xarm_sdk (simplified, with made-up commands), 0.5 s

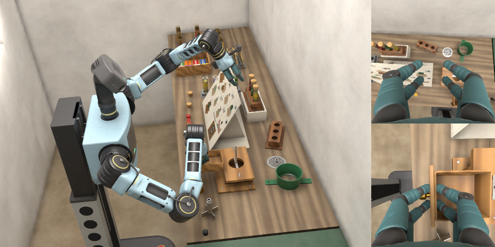R 369 43 925, 0 34 -94, 100 -1 0, 6, tips 19 -11 130, 19 11 130, -19 11 130, -19 -11 130. L 569 228 1203, 50 2 -87, 5 -100 0, 39, tips 19 27 131, 19 -28 131, -19 -27 131, -19 27 131. Base. Camera 328 -1355 2175, 0 80 -60, 99 -6 -8
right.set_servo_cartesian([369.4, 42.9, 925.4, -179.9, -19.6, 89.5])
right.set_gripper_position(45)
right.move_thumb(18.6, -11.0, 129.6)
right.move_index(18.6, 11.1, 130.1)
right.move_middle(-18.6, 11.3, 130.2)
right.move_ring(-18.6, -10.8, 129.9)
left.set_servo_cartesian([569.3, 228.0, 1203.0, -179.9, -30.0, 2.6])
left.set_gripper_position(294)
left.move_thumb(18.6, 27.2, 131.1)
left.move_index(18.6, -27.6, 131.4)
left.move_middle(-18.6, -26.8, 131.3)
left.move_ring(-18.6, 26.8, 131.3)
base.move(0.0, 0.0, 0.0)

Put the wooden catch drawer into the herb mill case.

right.set_servo_cartesian([363.8, 46.9, 864.0, -180.0, -20.1, 91.0])
right.set_gripper_position(0)
right.move_thumb(18.6, 3.5, 122.6)
right.move_index(18.6, -14.9, 115.1)
right.move_middle(-18.6, -14.7, 115.2)
right.move_ring(-18.6, 14.2, 115.9)
left.set_servo_cartesian([569.3, 227.8, 1203.0, -179.9, -30.0, 2.5])
left.move_thumb(18.6, 27.1, 130.6)
left.move_index(18.6, -28.0, 131.3)
